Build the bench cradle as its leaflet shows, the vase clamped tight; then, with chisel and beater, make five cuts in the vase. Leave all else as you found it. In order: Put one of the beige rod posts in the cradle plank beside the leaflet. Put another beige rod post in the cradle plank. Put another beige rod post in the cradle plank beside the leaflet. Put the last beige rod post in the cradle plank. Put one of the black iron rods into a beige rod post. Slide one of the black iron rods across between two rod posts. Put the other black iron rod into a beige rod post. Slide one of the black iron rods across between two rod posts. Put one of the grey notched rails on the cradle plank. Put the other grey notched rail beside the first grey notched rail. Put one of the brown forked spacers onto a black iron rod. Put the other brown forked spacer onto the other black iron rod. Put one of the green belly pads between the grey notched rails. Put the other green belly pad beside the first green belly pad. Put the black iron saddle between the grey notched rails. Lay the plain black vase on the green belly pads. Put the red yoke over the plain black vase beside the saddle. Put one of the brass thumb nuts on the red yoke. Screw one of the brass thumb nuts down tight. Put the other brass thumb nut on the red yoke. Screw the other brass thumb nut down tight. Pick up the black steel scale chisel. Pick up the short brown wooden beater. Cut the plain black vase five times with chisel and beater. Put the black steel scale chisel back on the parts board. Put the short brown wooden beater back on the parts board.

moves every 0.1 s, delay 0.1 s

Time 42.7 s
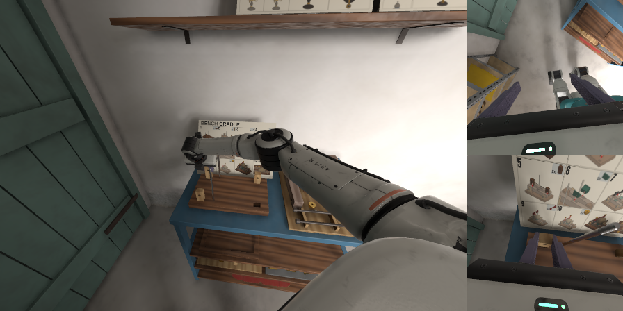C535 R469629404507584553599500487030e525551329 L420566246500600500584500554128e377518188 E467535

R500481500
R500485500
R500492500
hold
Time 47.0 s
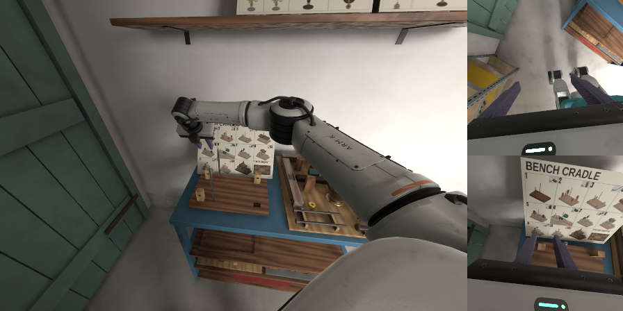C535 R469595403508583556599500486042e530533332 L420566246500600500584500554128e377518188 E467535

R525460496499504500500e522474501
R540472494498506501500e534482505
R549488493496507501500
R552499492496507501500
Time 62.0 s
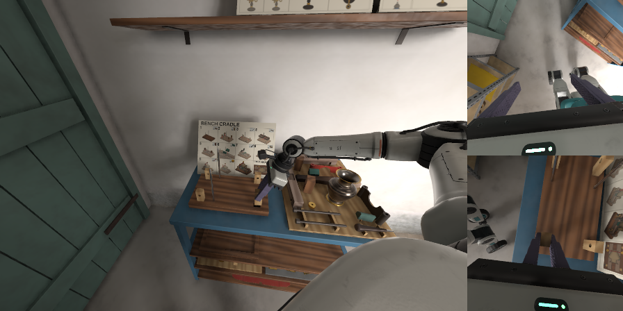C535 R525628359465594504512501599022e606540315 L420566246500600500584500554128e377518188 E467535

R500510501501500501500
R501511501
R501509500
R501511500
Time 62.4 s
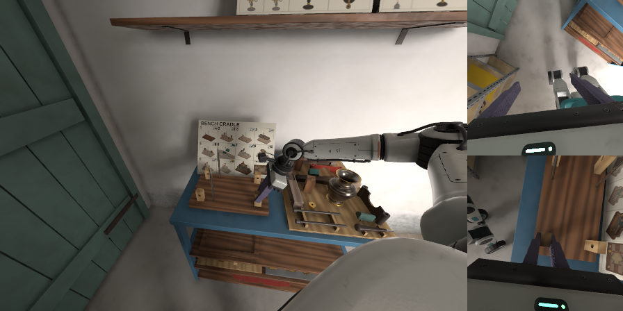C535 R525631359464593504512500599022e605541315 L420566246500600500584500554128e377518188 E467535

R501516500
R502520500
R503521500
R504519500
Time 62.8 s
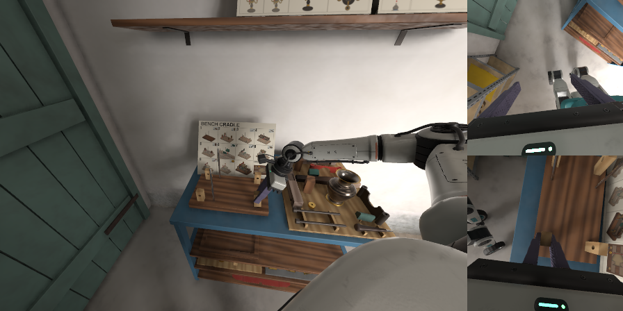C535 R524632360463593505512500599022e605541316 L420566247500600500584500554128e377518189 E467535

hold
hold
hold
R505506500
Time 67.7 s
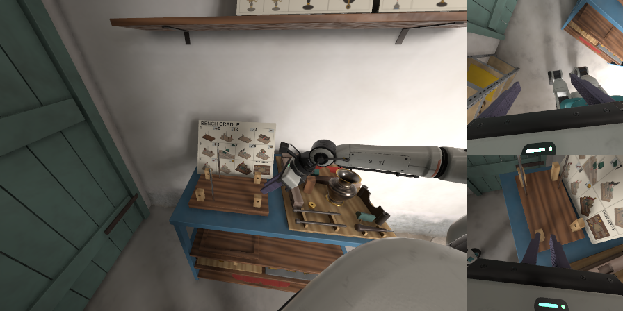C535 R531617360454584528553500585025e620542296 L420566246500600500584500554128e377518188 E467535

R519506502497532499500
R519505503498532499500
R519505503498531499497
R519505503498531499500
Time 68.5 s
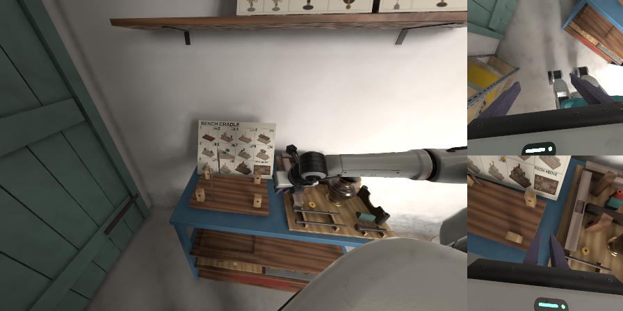C535 R549622361499588548600501500022e617542302 L420566246500600500584500554128e377518188 E467535

R519505495497531500500
R519505493497531501500
R519505492498532501500
R518504491498531501500
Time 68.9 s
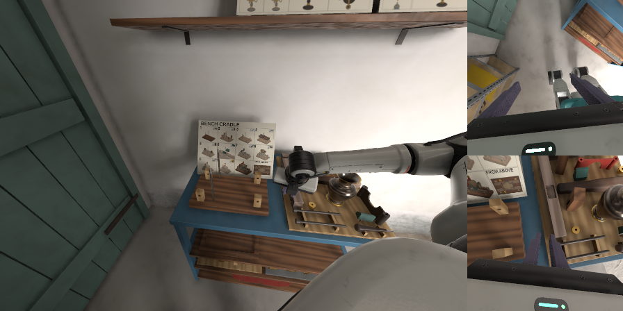C535 R558624359520589540589501454022e612542308 L420566246500600500584500554128e377518188 E467535

R518504491498531501500
R518505492499531501500e494497508
R517505493499531501500
R517505493499531502500
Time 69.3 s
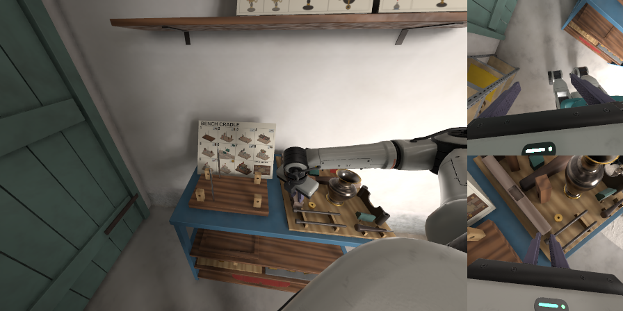C535 R566626355534591525557501418022e609542312 L420566246500600500584500554128e377518188 E467535

R516505493499530502500
R515504494499529502500
R514504495499528502500
R511503496499522502500
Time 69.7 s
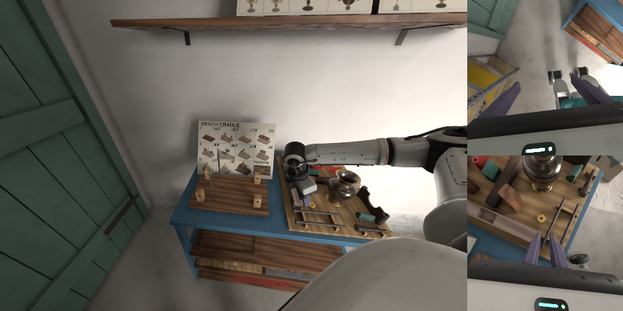C535 R573629352539592506513501401022e608542313 L420567246500600500584500554128e377518188 E467535

R507502497500515501500
R504501498500508500500
hold
hold
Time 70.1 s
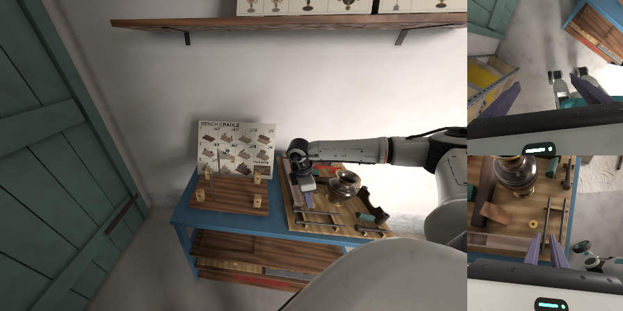C535 R576630351537593496488500401022e608542312 L420566246500600500584500554128e377518188 E467535

hold
R501510501
R502520501500499500500
R503525500
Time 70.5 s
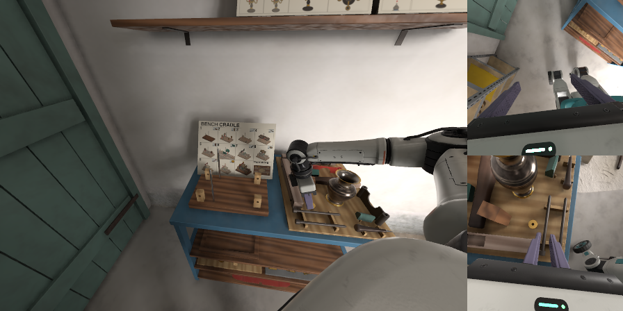C535 R577633351537593495488500401022e608542313 L420566246500600500584500554128e377518188 E467535

R504526500
R504524500e496502505
R503519499e496500504
R501509500
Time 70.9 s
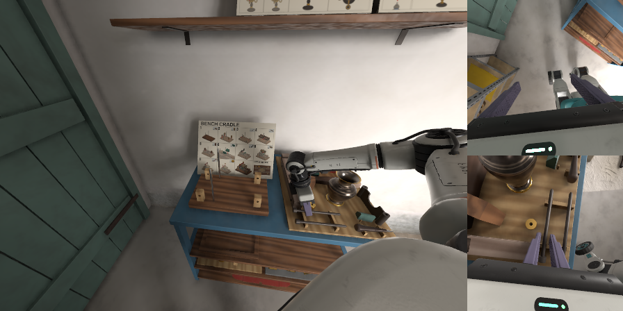C535 R579643351538593495488500401022e606543315 L420566246500600500584500554128e377518188 E467535

hold
hold
R500500500500500500478
hold
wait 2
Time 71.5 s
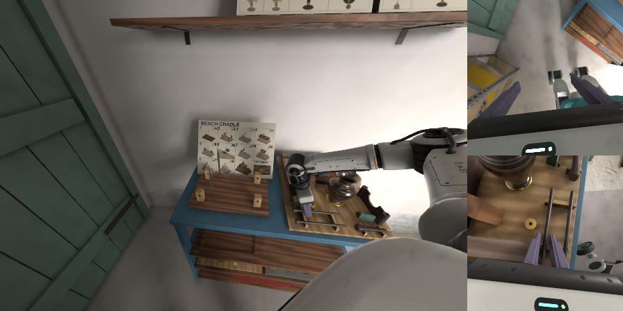C535 R579644351538593495489500401022e605543315 L420566246500600500584500554128e377518188 E467535

hold
hold
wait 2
R500488500
R498475500500499500500
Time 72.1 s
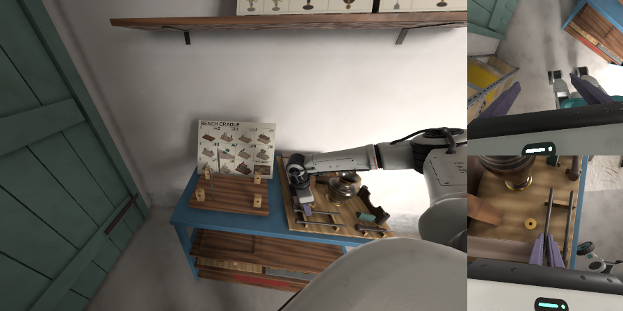C535 R579644351538593495489500401009e605543315 L420566246500600500584500554128e377518188 E467535

R489467498500495500500
R478465496500491500500
R465470493500487500500
R455477491500483499500
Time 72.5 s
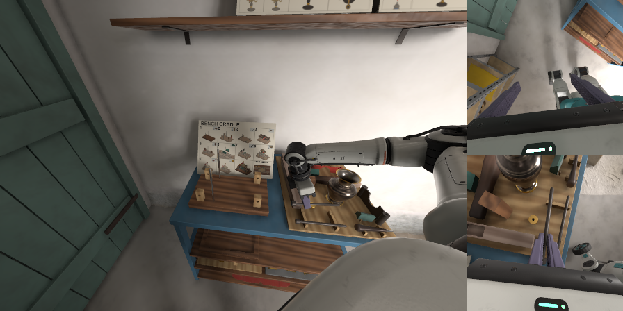C535 R574631350537593499496500400009e607542313 L420566246500600500584500554128e377518188 E467535

R451481491500482499500
R450481491499482500500e472492522 Le500500500
R450481490499482500500e468490522
R451481490500481500500e466490520
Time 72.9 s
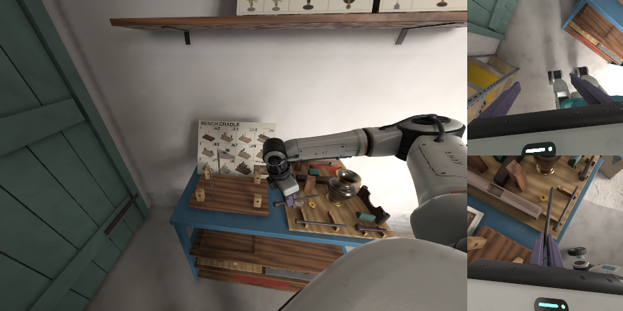C535 R553622346537593509523500403009e598539321 L420566246500600500584500554128e377518188 E467535

R450482490500481500500
R450481491500482500500
R450481491499482501500
R450481490499481501500
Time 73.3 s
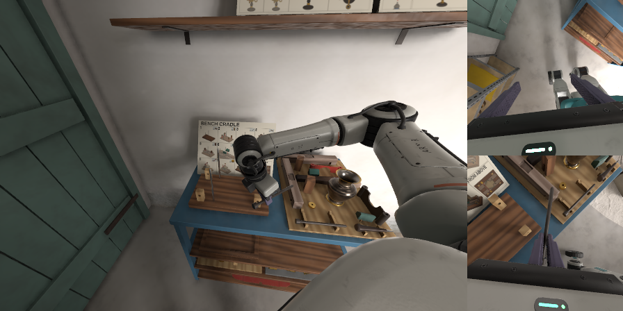C535 R530613342533592519550500413009e581535330 L420566246500600500584500554128e377518188 E467535

R450481490500481500500e457486509
R450481490500481500500
R450481490500482500500
R449481490500482501500
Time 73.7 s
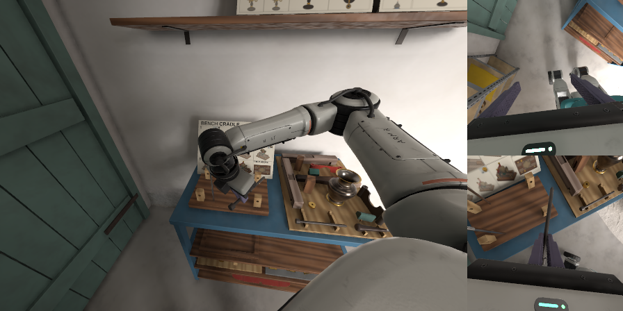C535 R505604337525593528575499434009e563530334 L420566246500600500584500554128e377518188 E467535

R449481490500481501500
R449481490500481501500
R449481490501481500500
R449483489501481500500
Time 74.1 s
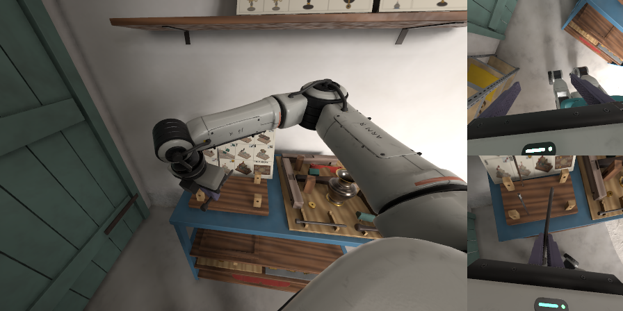C535 R482595333516593534591499459009e545526334 L420566246500600500584500554128e377518188 E467535

R450494489500482501500
R453508490500483501500e468502491
R468528494500488501500e476510494
R484545497500494501500e486523499
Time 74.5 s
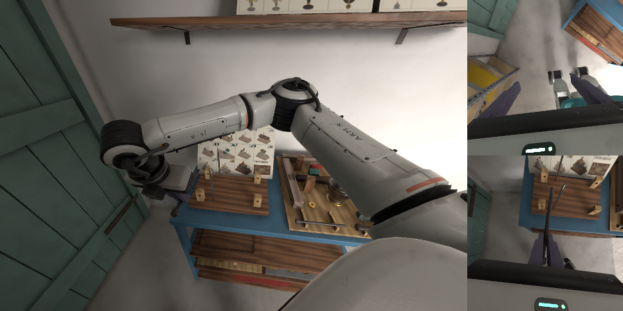C535 R461595328507593537599499484009e528524330 L420566246500600500584500554128e377518188 E467535

R495553499e492527501
R500554500
R501553500
R501549500
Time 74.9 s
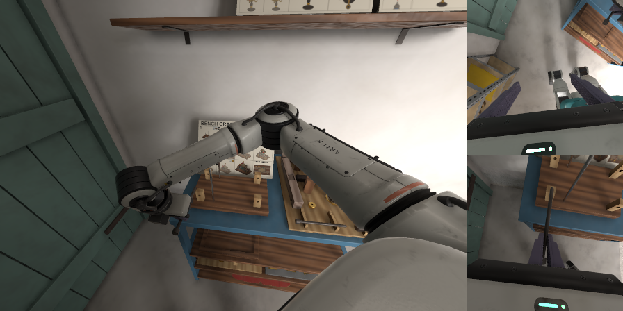C535 R458619328505593537599500487009e523535329 L420566246500600500584500554128e377518188 E467535

R501538500
R500526500
R500513500
R500504500
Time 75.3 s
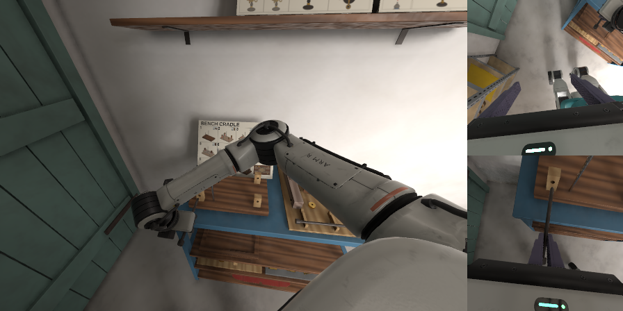C535 R459634328505593537599500487009e521545328 L420566246500600500584500554128e377518188 E467535

hold
hold
R501499506
R502499512
R502499512
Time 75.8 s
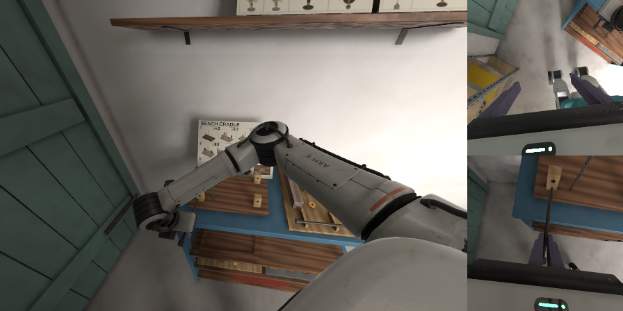C535 R459635329505593537599500487009e521546329 L420566246500600500584500554128e377518188 E467535

R501499510
R500499509
R500500508
R501500505
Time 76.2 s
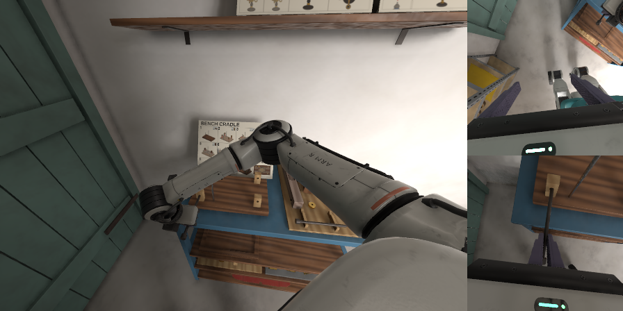C535 R459634333505593537599500487009e523545329 L420566246500600500584500554128e377518188 E467535

hold
R500499500
hold
R500499501
R501500510
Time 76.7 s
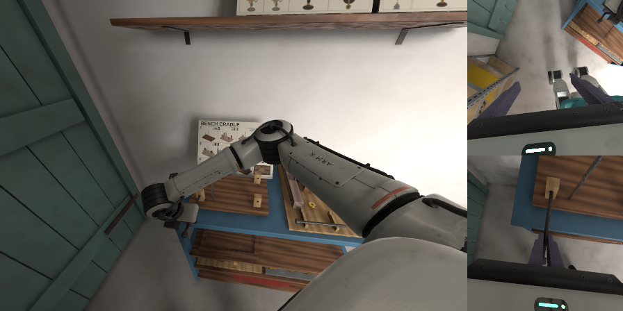C535 R460634335505593537599500487009e524545330 L420566246500600500584500554128e377518188 E467535

R502500520
R503500524
R503499526
R503499526
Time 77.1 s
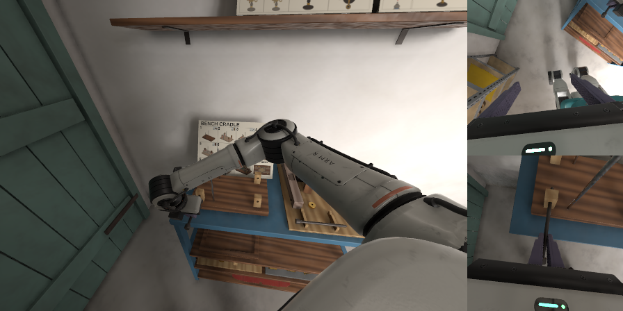C535 R461635344505593537599500487009e526545330 L420566246500600500584500554128e377518188 E467535

R503499526
R503500526
R503500525
R503499520
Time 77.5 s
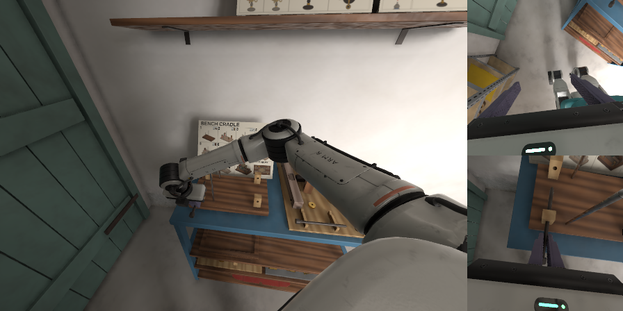C535 R462635355505593537599500487009e529546331 L420566246500600500584500554128e377518188 E467535

R502499514
R501499507
hold
hold
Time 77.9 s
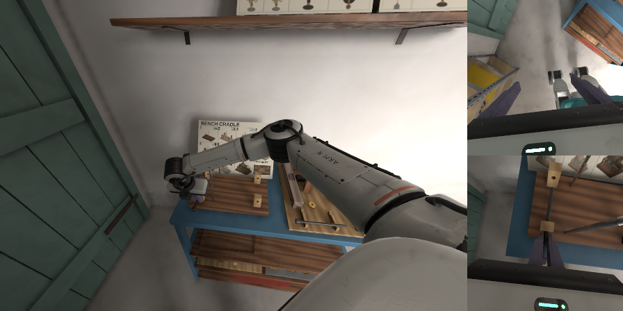C535 R463634360505593537599500487009e530546332 L420566246500600500584500554128e377518188 E467535

R500500500500500500524
hold
hold
hold
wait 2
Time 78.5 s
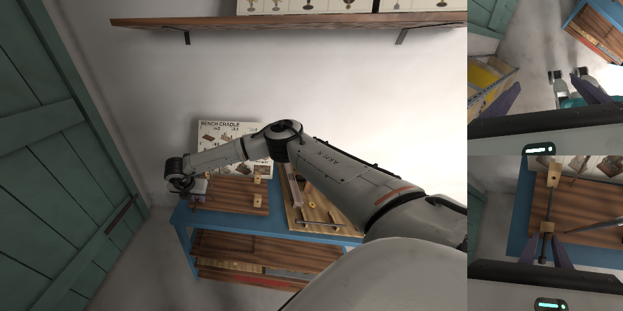C535 R463634361505593537599500487033e530546332 L420566246500600500584500554128e377518188 E467535

R499500495
R498500487
R498500479e495496499
R497501473
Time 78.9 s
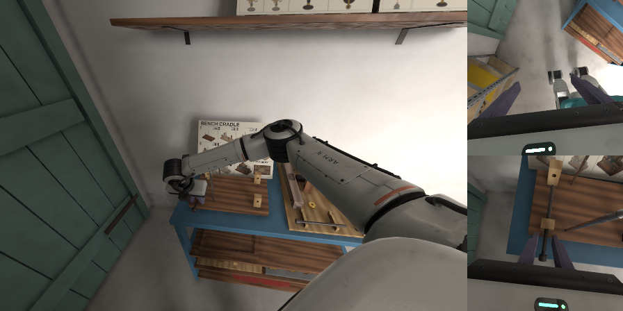C535 R463634359505593537599500487033e530546332 L420566246500600500584500554128e377518188 E467535

R497500473
R498500478
R498500486
hold
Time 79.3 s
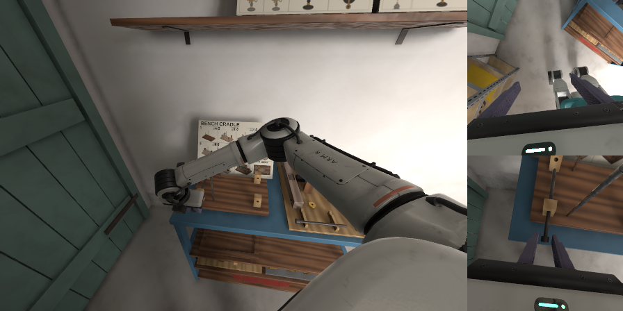C535 R461634348505593537599500487033e527545331 L420566246500600500584500554128e377518188 E467535

hold
R500500500500500500467
hold
hold
hold
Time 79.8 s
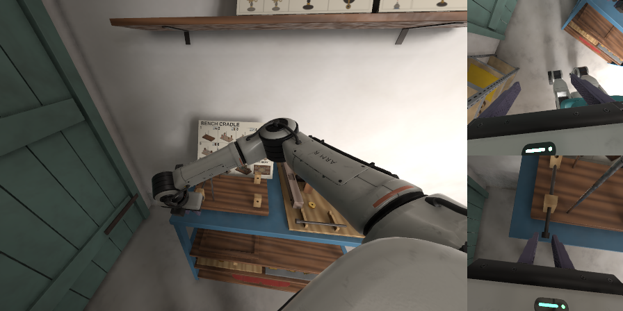C535 R461634345505593537599500487033e527545331 L420566246500600500584500554128e377518188 E467535

hold
hold
hold
hold
R501500505
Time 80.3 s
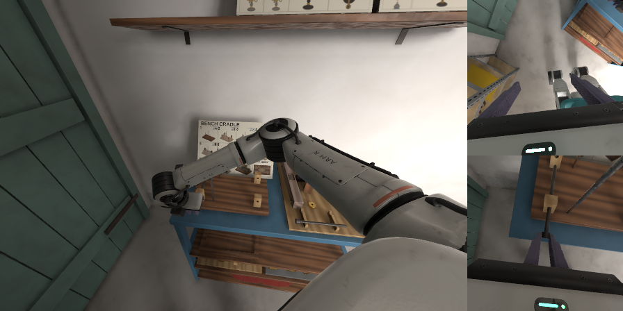C535 R461634345505593537599500487019e527545331 L420566246500600500584500554128e377518188 E467535

R501500509
R502500511
R502500511
R501500511
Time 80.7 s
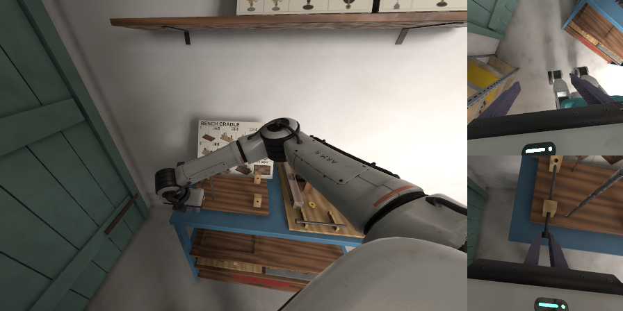C535 R461634349505593537599500487019e528545331 L420566246500600500584500554128e377518188 E467535

R501500511
R501500512
R502500513
R502500515
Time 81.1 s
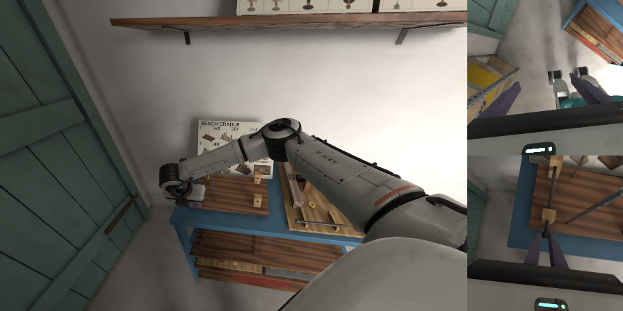C535 R462634354505593537599500487019e529545331 L420566246500600500584500554128e377518188 E467535

R502500516
R501500513
R501500509
hold
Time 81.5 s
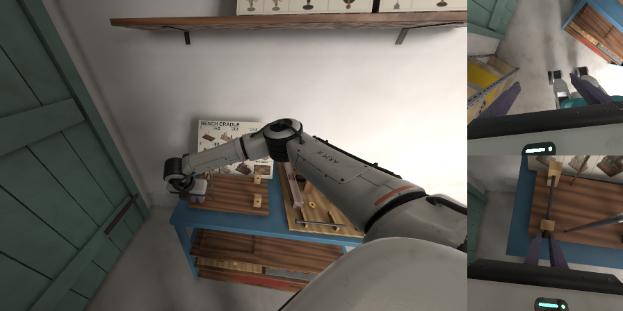C535 R463634360505593537599500487019e530545332 L420566246500600500584500554128e377518188 E467535

hold
hold
R500500501500500500514
R500500501500500500512
hold
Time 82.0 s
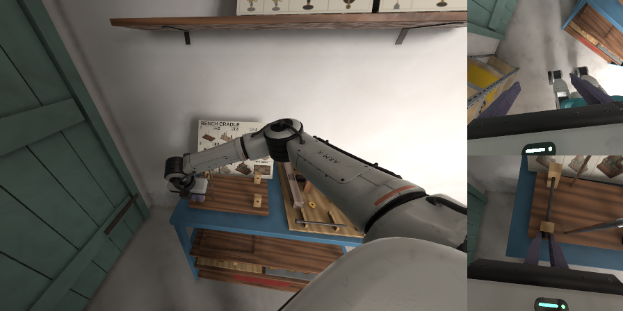C535 R463634361505593537599500487019e530545332 L420566246500600500584500554128e377518188 E467535

hold
hold
hold
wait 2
R500488499
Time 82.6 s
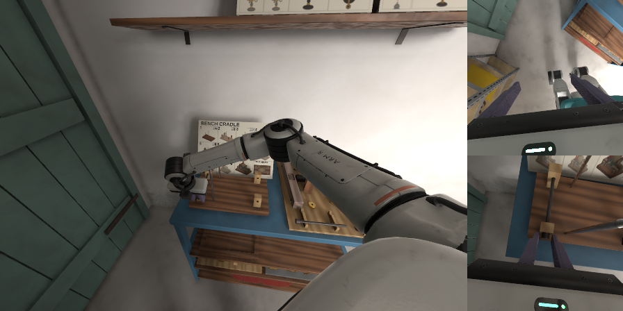C535 R463634361505593537599500487031e530545332 L420566246500600500584500554128e377518188 E467535

R500475499
R500463500
R500455500
R500450500
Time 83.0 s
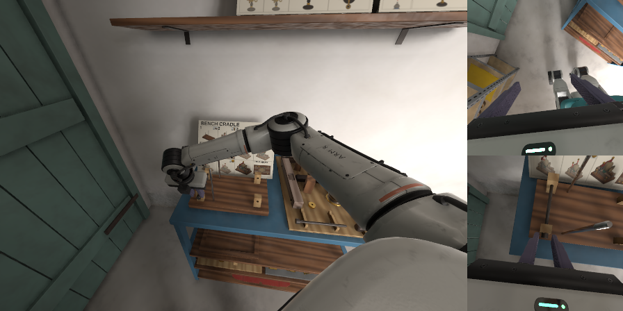C535 R463627361505593537599500487031e532540333 L420566246500600500584500554128e377518188 E467535

R501449500e504472499
R503449499500501499500e505472498
R508451499500503499500e508476498
R522462496499508500500e516480500
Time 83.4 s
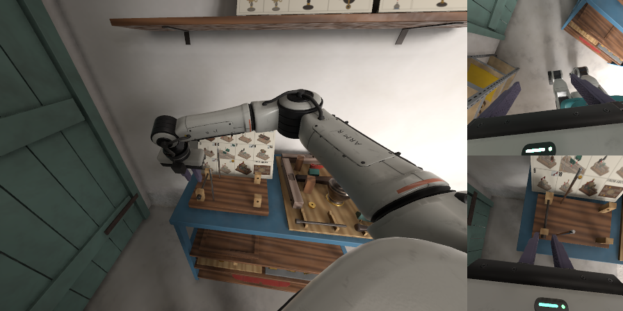C535 R463602361505593537599500487031e534529332 L420566246500600500584500554128e377518188 E467535

R537475493498514500500
R547491492498519501500
R551505491498521501500
R552511490497520500500
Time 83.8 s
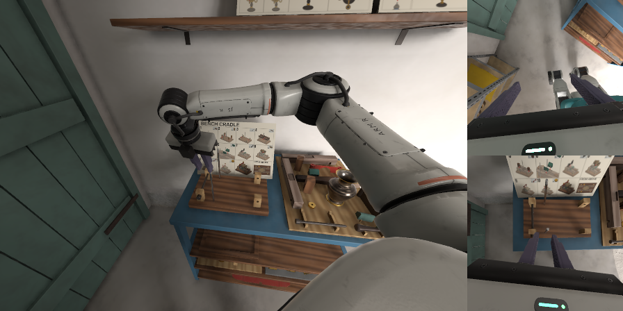C535 R478590358511593534595501468031e546522333 L420566247500600500584500554128e377518188 E467535

R553511490497520500500
R553511490498521500500
R552511489498521501500
R552511489497521501500
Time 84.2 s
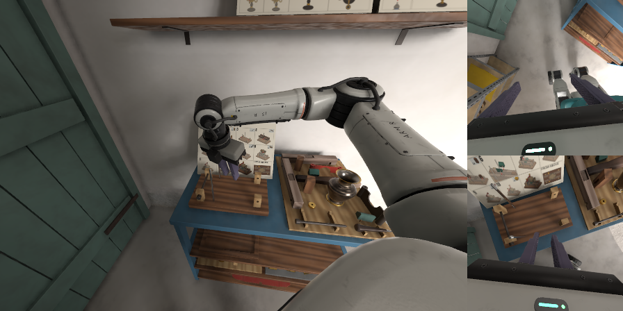C535 R498594354518595527583501444031e563525333 L420566246500600500584500554128e377518188 E467535

R551511490497520501500
R551511490498520501500
R551511489499521501500e542508483
R551511489499520501500e543509479
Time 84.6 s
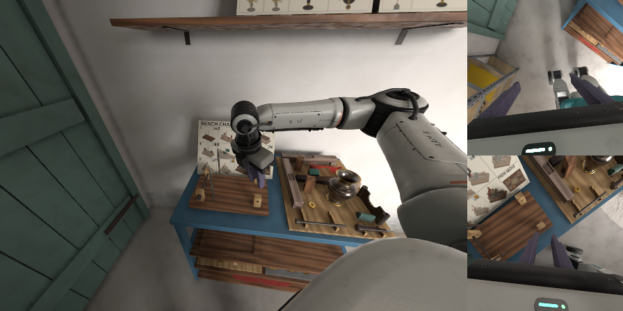C535 R524599349523596517558501418031e583530328 L420566246500600500584500554128e377518188 E467535

R550510490498520501500e542510476
R550510490498520501500
R550510490499520502500
R550510490499520502500
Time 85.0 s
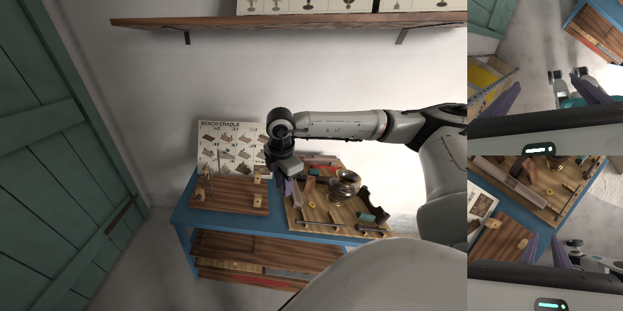C535 R546604344524597508530500404031e602534317 L420566246500600500584500554128e377518188 E467535

R549512490499520501500
R544519491500518501500
R539528492500516501500
R527537495500511501500
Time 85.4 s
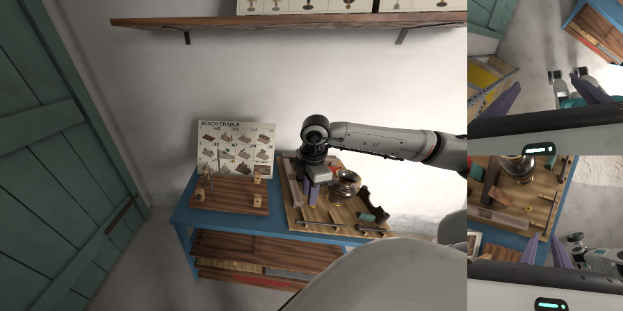C535 R568610339522598500500500400031e617541301 L420566246500600500584500554128e377518188 E467535

R514541498500506500500
R505535499
R501525500
R500512500
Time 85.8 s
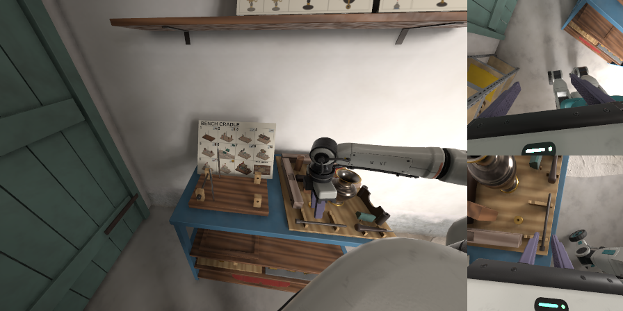C535 R576626338521598497488500401031e620543296 L420566246500600500584500554128e377518188 E467535

R500503500
hold
R500500500
R500502500
R500509500500500501500
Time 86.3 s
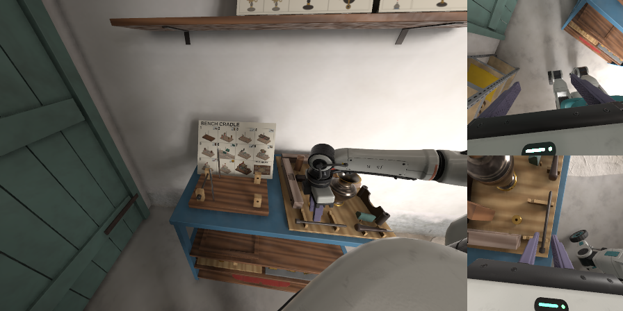C535 R576629338521598498489500401031e620543297 L420566246500600500584500554128e377518188 E467535

R500518501
R501524501
R502526500
R502523499
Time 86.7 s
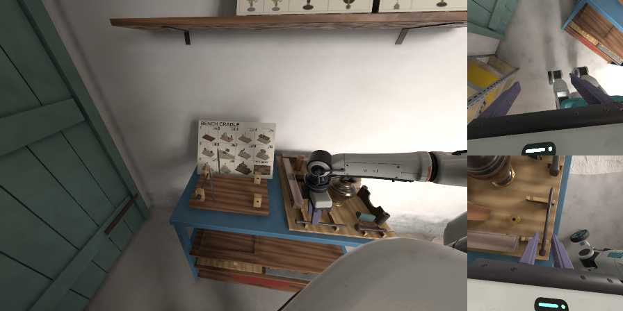C535 R576635338521598497489500401031e619542299 L420566246500600500584500554128e377518188 E467535

R501518500
R501510500
hold
hold
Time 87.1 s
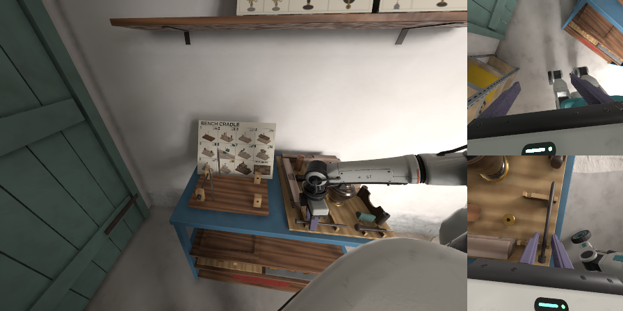C535 R577645338521598497489500401031e617543302 L420566246500600500584500554128e377518188 E467535

R500499500500500500469
hold
hold
hold
hold
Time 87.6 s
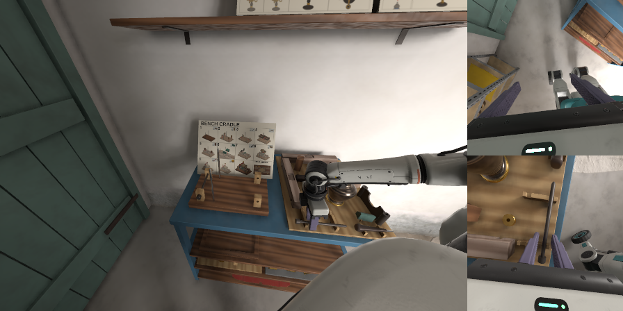C535 R577644338521598497489500401031e617543301 L420566246500600500584500554128e377518188 E467535

hold
hold
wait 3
R500489500
R499477500
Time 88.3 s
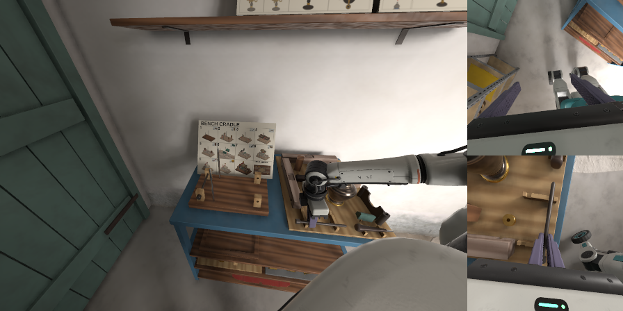C535 R577644338521598498489500401009e617543301 L420566246500600500584500554128e377518188 E467535

R492472497500494500500
R484473494500487500500
R475484492500479500500
R468496490499473500500
